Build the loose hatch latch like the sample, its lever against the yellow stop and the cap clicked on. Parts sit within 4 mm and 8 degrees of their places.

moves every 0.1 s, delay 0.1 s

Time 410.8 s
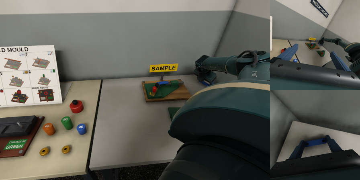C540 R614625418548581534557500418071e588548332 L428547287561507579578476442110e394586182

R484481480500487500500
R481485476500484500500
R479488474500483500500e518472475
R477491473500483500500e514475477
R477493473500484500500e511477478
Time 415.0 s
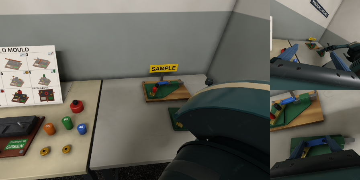C540 R571620361492580559599498515071e614528285 L428548287561507579578476442110e394586182

R501491502
R503491507
R504494511500501501500
R504497511
R503499508
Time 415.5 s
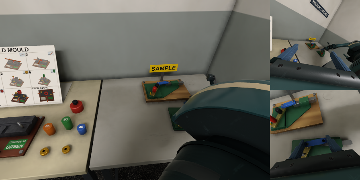C540 R572617364491581558599500514071e613524286 L428547287561507579578476442110e394586182

R502500504
hold
hold
R498499496
R496500491
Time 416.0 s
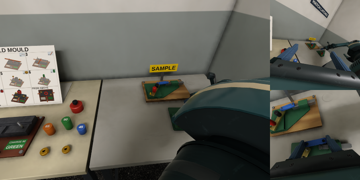C540 R573617366491581558599500514071e613524288 L428548287561507579578476442110e394586182

R496501489
R496501490
R497502493
R499503496
R500504498
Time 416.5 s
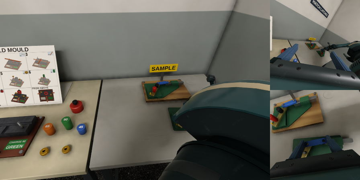C540 R571617361491581558599500514071e614525284 L428548287561507579578476442110e394586182

R500505499
R500507500
R500507501
R500507500
R500506500
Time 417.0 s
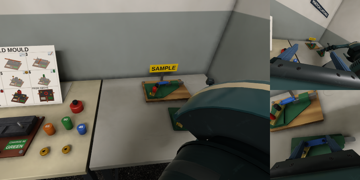C540 R570620361491581558599501514071e614528285 L428548287561507579578476442110e394586182

R500504500
R500502500
hold
hold
R500501500500500499510
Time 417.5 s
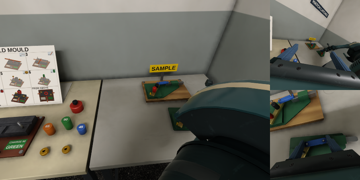C540 R570622361491581558599501514071e614530285 L428548287561507579578476442110e394586182

R500501500500500499505
R500501500500500500500
R500500500
R501498500
R501493499500501500500
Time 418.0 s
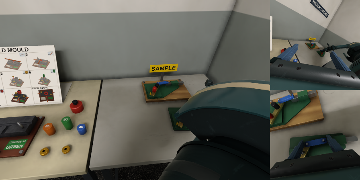C540 R571622361492581558599500514076e614530285 L428548287561507579578476442110e394586182

R503489497500504500500
R507487496500508500500
R512489495500512500468
R514492495500515500500
R516494495500517500500
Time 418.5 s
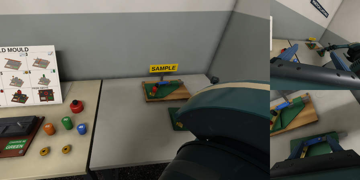C540 R575616359500581559600500499071e614528281 L428548287561507579578476442110e394586182

R516496495500517500500
R517497494500517500500
R517498494500517500500
R518498494500518500500
R518498493500518500500
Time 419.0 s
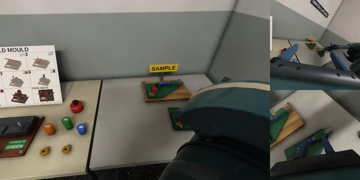C540 R584614356519581556594500467044e615531277 L428548287561507579578476442110e394586182

R517498493500518500500
R517499493500518500500
R518500493500518500500
R518500493499518500500
R517500493499518500500
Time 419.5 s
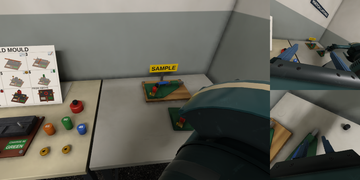C540 R594614352537581546577500437044e616534275 L428548287561507579578476442110e394586182

R517500492500518500500
R518500492500519500500
R518500492500519500500
R517501492500519500500
R516501492500518500500
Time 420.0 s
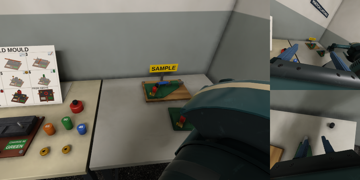C540 R604614348551581530550500413044e616536277 L428548287561507579578476442110e394586182

R516501492500518500500
R516502492500518500500
R515502492500518500500
R515502492499518500500
R515502492500518500500e500507503
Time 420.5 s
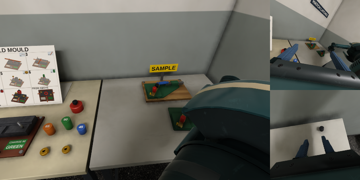C540 R612614343558581511517500402044e616539279 L428548287561507579578476442110e394586182

R515503492500517500500e500509501
R514504492500517501500
R513503493500516500500
R511503494500513500500
R507503496500510500500
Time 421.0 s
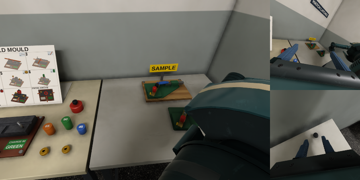C540 R620616339558581492485500401044e616542280 L428547287561507579578476442110e394586182

R504501498500506500500
R502500499
hold
hold
R504508500
R509516500
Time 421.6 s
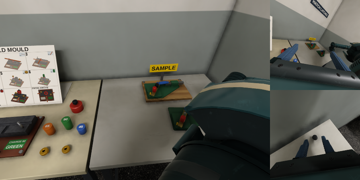C540 R622616338557581487478500402044e616543281 L428547287561507579578476442110e394586182

R511518500
R510517499e500505500
R507513498e500505499
R505508499e500503499
R503504499
